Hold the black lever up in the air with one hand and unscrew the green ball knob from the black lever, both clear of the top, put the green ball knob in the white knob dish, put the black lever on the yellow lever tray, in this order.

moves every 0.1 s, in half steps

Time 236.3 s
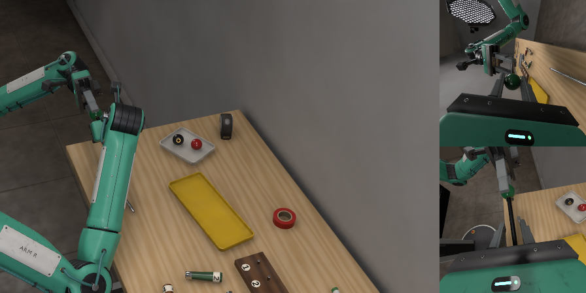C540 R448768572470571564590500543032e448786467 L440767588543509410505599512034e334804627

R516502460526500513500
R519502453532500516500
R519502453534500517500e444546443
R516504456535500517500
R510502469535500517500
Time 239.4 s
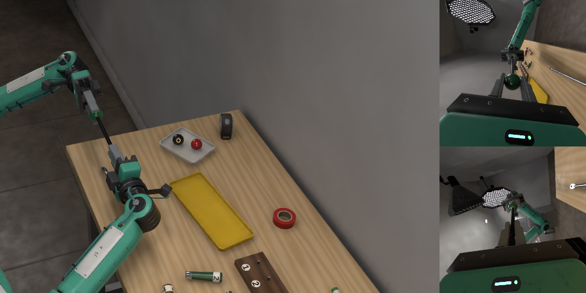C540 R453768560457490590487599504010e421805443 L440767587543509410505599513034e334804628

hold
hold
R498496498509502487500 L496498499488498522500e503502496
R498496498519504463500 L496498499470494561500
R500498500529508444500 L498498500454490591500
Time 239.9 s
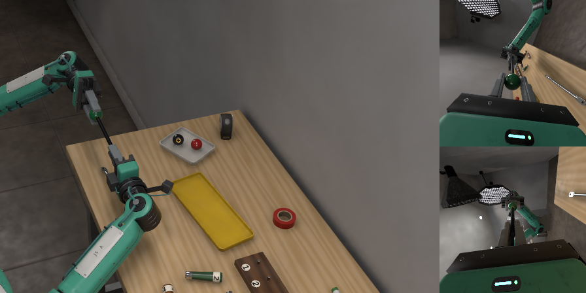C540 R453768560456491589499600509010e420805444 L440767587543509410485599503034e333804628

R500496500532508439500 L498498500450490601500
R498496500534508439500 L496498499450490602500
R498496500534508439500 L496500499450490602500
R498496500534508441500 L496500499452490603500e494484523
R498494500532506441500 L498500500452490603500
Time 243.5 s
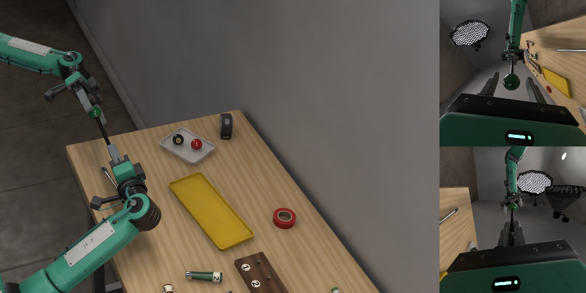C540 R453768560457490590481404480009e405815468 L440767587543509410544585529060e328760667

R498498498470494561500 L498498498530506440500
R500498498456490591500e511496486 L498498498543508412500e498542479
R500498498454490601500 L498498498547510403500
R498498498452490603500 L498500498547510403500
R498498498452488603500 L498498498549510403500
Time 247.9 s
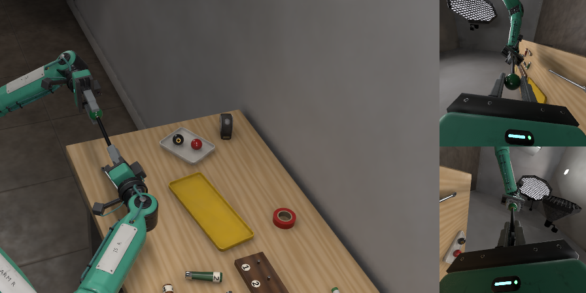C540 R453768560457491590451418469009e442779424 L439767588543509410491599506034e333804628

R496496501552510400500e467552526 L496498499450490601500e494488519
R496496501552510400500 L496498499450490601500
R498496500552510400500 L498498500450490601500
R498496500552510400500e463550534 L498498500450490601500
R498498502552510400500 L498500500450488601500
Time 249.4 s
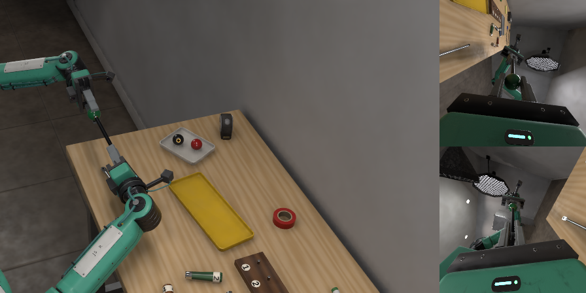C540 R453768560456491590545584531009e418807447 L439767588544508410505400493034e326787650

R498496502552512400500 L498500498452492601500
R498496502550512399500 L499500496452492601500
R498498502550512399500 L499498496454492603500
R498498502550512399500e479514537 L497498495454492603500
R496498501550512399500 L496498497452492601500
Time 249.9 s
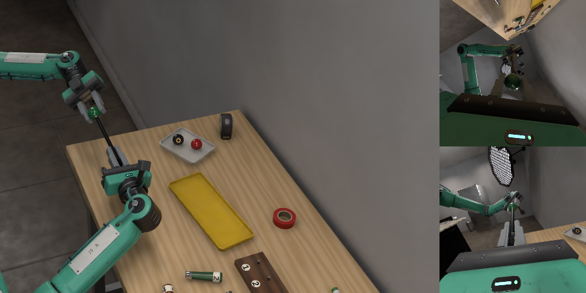C540 R453768560457490589590497543009e412812455 L439767588543509410580450534034e326777658

R497498504550512399500 L498498498452490601500e504466521
R498498502550512399500 L500496498452490601500
R498498502550512399500 L501496496452488601500
R496496501550512398500e484508530 L501496496452488601500
R496496501550512398500 L498498498452488601500
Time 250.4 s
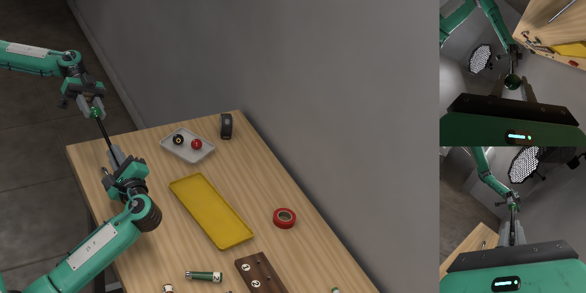C540 R453768560457490589556419518009e408814463 L439767588542509410582539542034e326766664

R496496501550512399500 L498498498452488601500
R496496501547510405500 L500498498456488593500
R496496501530506440500e494504521 L501498496470492560500
R496496501512502478500 Le507486505
L499498496497500504500
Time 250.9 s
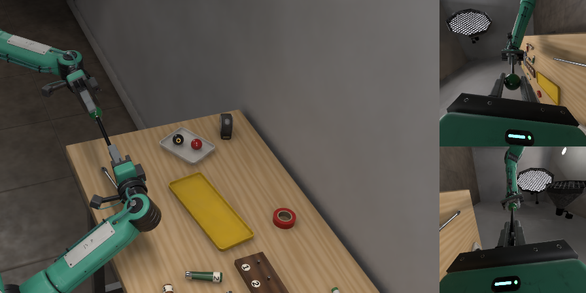C540 R453768560458491590486402483009e405815467 L439767588544509410527594522034e327758668

hold
hold
L499498496500502498526
L501498496
hold
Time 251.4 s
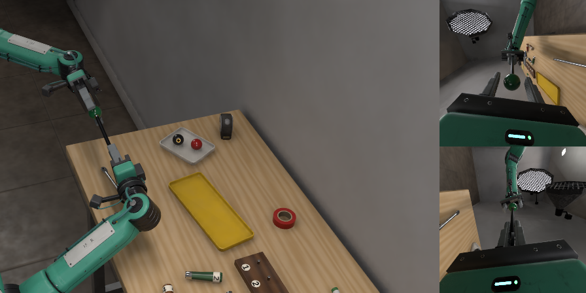C540 R453768560457490590486403483009e405815467 L439767588543509410527594522060e328757668

Le504492503
R498498498499498508500 L498496498503500493500
R498498498482496541500 L498496498522504457500
R498498498463492578500 L498500498539508422500
R499496496453490597500e514494480 L498498498547510403500
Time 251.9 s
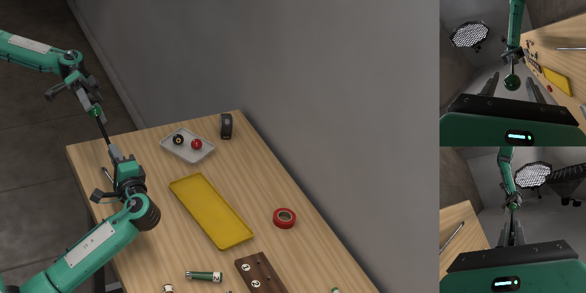C540 R453768560457490590506401492009e406814465 L439767588543509410546584530060e327759668

R499496496452488601500 L498498498550510399500
R498498498452488601500 L498498498550510398500
R498498498452490601500 L498498498548510397500
R498498498452490601500e514494480 L498500498548510399500
R498498498452490601500 L498498498550510399500
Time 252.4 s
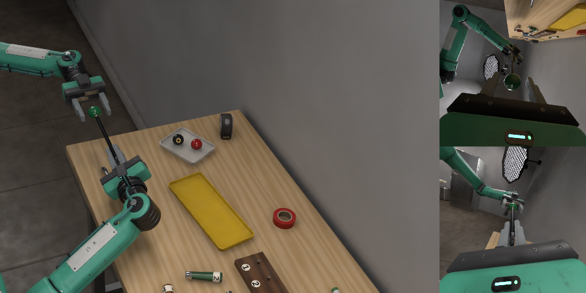C540 R453768560457491590584459536009e410813458 L439767588543508410590487542060e326770662

R498498498452488603500 L498498498550508399500
R500498498452490603500 L498498498550510399500
R498498498452490601500e517488477 L498500498550510399500
R498498498452490601500 L498498498548510399500
R498498498452488601500 L498498498548510399500
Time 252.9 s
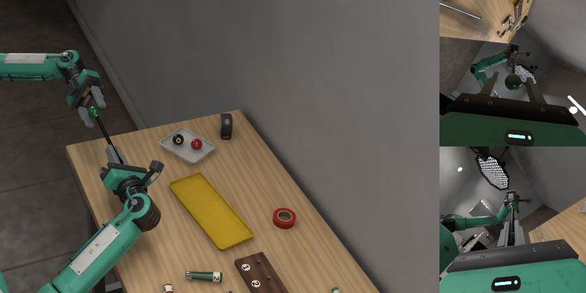C540 R453768560457490590577548542009e415809451 L439767588543509410547413514060e326780655

R498498498452488601500 L498498498550510398500
R498498498452490601500e524482472 L498498498550510398500
R498498498452490601500 L498498498550510399500
R498496498452488603500 L498498498548510399500
R498498498450488602500e528476473 L498498498548510399500
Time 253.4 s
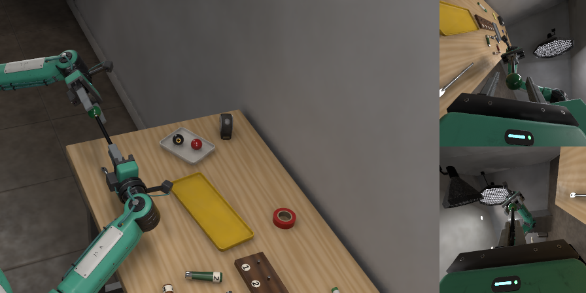C540 R453768560457490590489599506009e421804442 L439767588543509410450420468060e327789647

R498498498450490601500 L498500498550510399500
R498498500452490601500 L498498500550510398500
R498498498452488601500 L498498500550510398500
R498498498452488601500 L498498498550510399500
R500496498452490601500e531466475 L498498498550512399500
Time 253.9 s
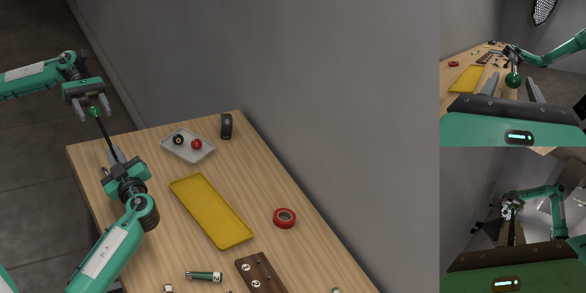C540 R453768560457490590417544465009e429796433 L440767588544509410410509457060e329796639

R498498500452490601500 L498498500548512399500
R498498500452488601500 L498498500548510399500
R498498500452488601500 L496498499550510399500
R498498498452488601500e532460482 L496498497550510399500
R498496498452488601500 L498498498550510398500e517520463
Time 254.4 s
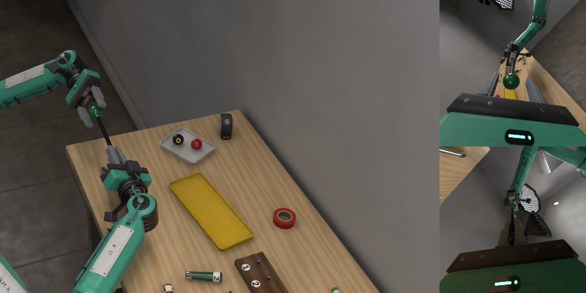C540 R453768560457490590426446459009e438785427 L439767588543509410457590488060e332801632

R498496500452488601500 L498498500550510398500e521524455
R498498500456490593500e538446485 L498498500547510405500
R498498500470494560500 L498498500530506440500
R498498498490498522500 L498498500510502478500
hold
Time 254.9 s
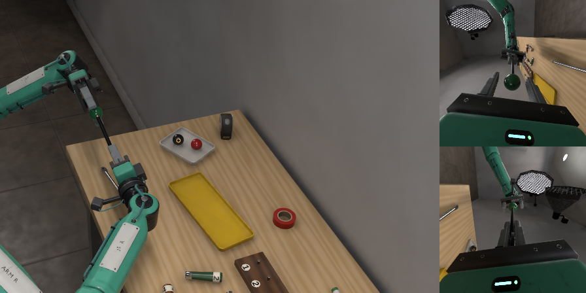C540 R453768560457490590479404480009e444775423 L440767588544509410520596519060e334805625

hold
L498498502500500500460
R498496502503500493500 L495498503497500507460
R498496502520504459500 L495498503480496541460
R496496499539508422500 L496498501463492578465
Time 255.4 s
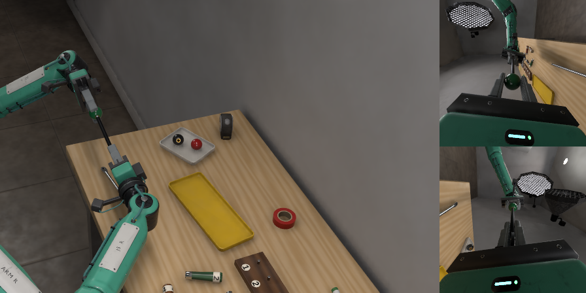C540 R453768560457491590467409475009e444776424 L439767588543509410508599514034e334804626

R496498499549510403500 L498498502453490597500
R496496499552510400500 L498498502450490601500
R496496499552510400500e465554526 L498498502450490601500e494488519
R496496499552510400500 L498498502450490601500
R496496499552510400500 L498498500450490601500
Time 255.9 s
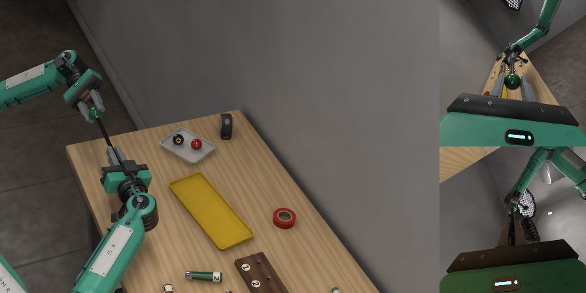C540 R453768560457491590411487456009e436787428 L439767589543509410428564472034e332801633

R498496500552510400500 L498498500450488601500
R498498500550510399500 L496498499450488602500
R498498502550510399500e465544536 L496498499450490602500
R498496502550512399500 L496498499450492601500
R498496502552512400500 L496498499450492601500
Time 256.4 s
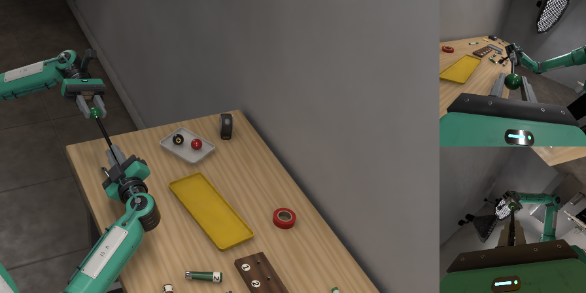C540 R453768560456491589441578479009e428798435 L439767589544509411417466456034e328795640

R500498500552512400500 L496498497450492601500
R500498500552512400500 L496498497450492601500e499476526
R500496502552514400500 L496498497450492601500
R500496502552514400500e466532542 L496498497450492601500
R498496502552512400500 L496498497450492601500
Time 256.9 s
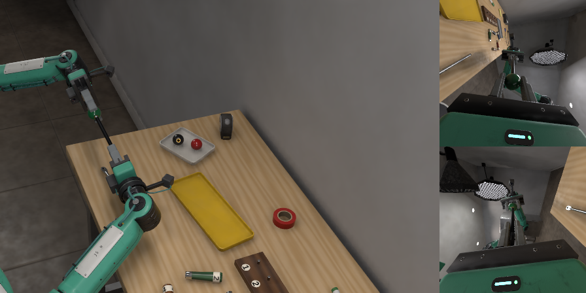C540 R453768560457491590528593523009e420805444 L439766589544508410486402484034e327788648

R498498502552510400500 L496500497452492603500
R498498502552512400500 L496498497452490603500
R498496500550512399500 L498498498452490601500
R498496500550512399500e479516537 L498498498452490601500
R498498502550512399500 L498498498452492601500
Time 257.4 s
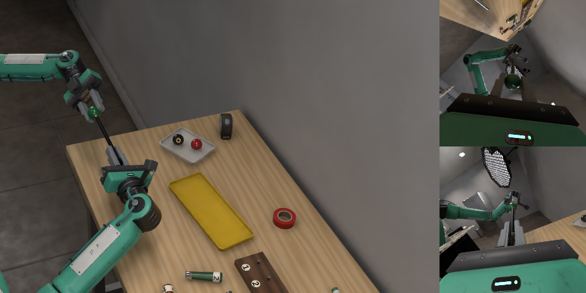C540 R453768560457490590588518544009e414810453 L439767589544508410569433528034e325779657

R496498501550512399500 L498498498452492601500
R496498501550512399500 L498498498452490601500e504464523
R496498501550512399500 L499498496452488601500
R498496502550512398500e483510534 L500498498450488601500
R496496501550512398500 L500498498450488601500
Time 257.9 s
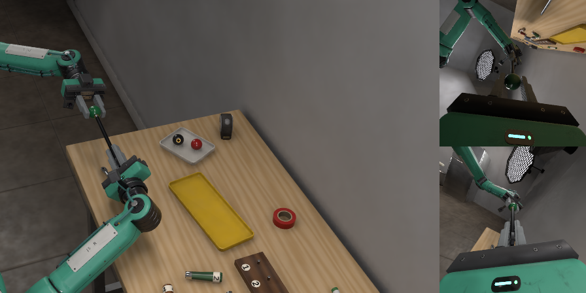C540 R453768560457490590562425522009e409813460 L439767589543509410585529543034e326768663

R496496501550512399500 L500498498452488601500
R496496501550510399500 L499498496452490601500
R496496499547510405500e490504529 L499498496455490595500
R496496499530506439500 L499498496470494561500
hold
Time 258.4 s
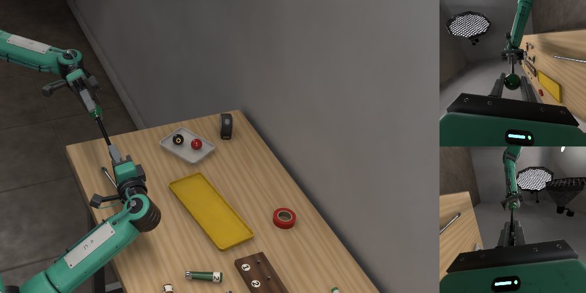C540 R453768560458491590487402484009e405815466 L439767589543509410528593523034e327758668

hold
R496496499502498500500
hold
L501498496500500500526
Le508492501
L501496496
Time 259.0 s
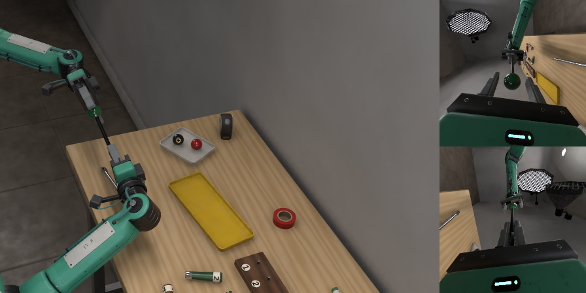C540 R453768560457491590486403483009e406815466 L439767589543509410526594522060e327757668

hold
R498496498499500508500 L498498498504502491500e504498501
R498496498482496541500 L498498498520504457500
R498498498463490578500 L498498498537508422500
R500498498453488599500e516494483 L496498497547510403500
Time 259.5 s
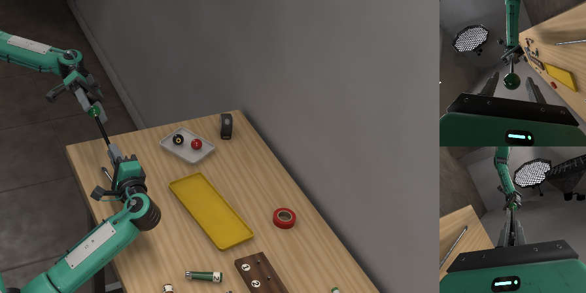C540 R453768560457490590515401497009e407814464 L439766589543509410553578533060e327759668

R500498498452490603500 L498498498550510399500
R498498498452490603500 L498498498550510399500
R498498498452490603500 L498498498550510399500
R498498498452488603500e516492479 L498498498550510398500
R498498498452488603500 L498498498550510398500
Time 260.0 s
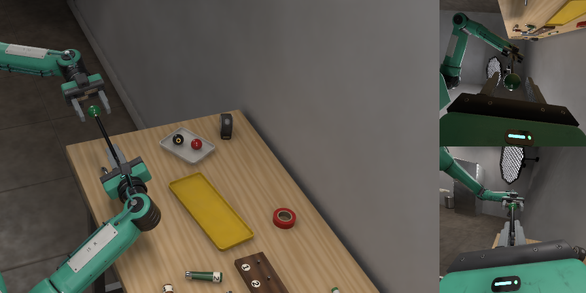C540 R453768560457490590587470539009e411812457 L439766589543509410589476540060e326770663

R498498498452490601500 L498500498548510399500
R498498498452490601500e519488475 L498498498548510399500
R498498498452488603500 L498498498550510399500
R498498498452488603500 L498498498550510399500
R498498498450488602500e524482472 L498498498550510399500
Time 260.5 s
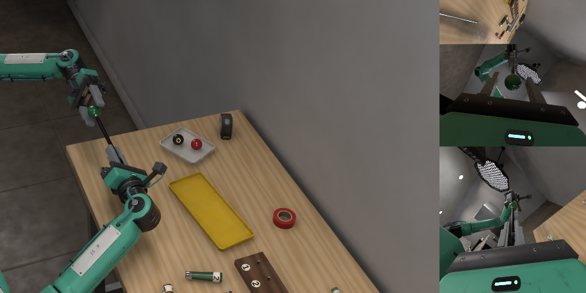C540 R453768560457490590564567538009e416809449 L439766589543509410531405505060e326780656

R498498498450490602500 L498498498548510399500
R498496498452490603500 L498498498548510397500
R498498498452490601500 L498500498548510397500
R498498498452488601500e530476473 L498498498550510399500
R498498498452488603500 L498498498550510399500
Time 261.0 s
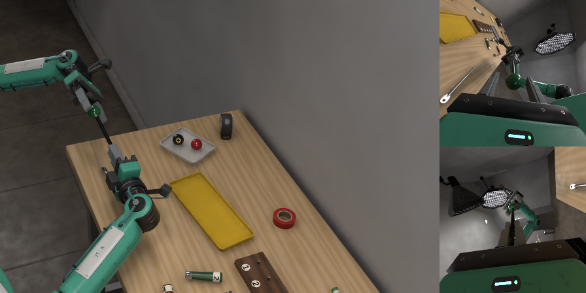C540 R453768560457490590486599505009e422803440 L439766589543509410450419468060e327789647

R498496500452488603500 L498498498550510399500
R498498498450488602500e532468473 L498498500548510399500
R498498498450488601500 L498498500548510399500
R498498498452490601500 L498498498550510398500
R498498500452490603500 L498498498550510398500
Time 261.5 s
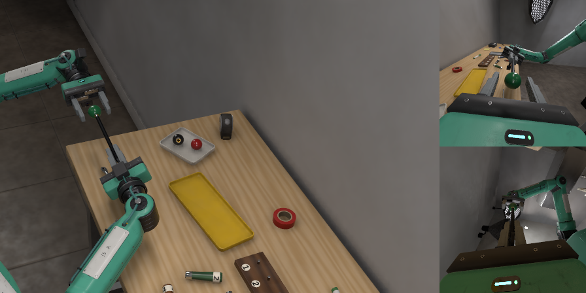C540 R453768560457490590413531462009e430794432 L439767589544509410411520459060e329796639

R498498500452488603500 L498498500550510399500
R498498498452488601500e532462482 L498498500550510399500
R498498498452488601500 L498498500550510399500
R498496500452488603500 L498498498550512399500
R498496500452488603500 L496498497550512399500e519520465
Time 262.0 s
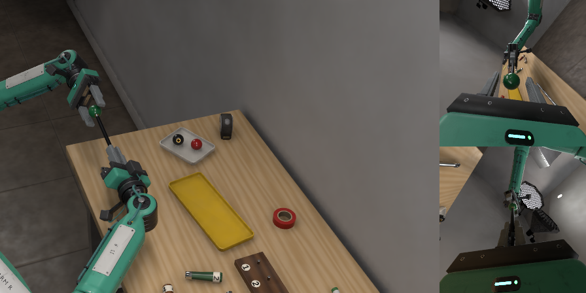C540 R453768560457490590435434462009e439783426 L439766589543509410466594493060e332801632

R498498500450488601500 L498498500550510398500e521524455
R498498498453490595500e535448488 L498498500545510405500
R498496498472494560500 L498498500530506440500
R498498500490498522500 L496500499512502478500
L496498499
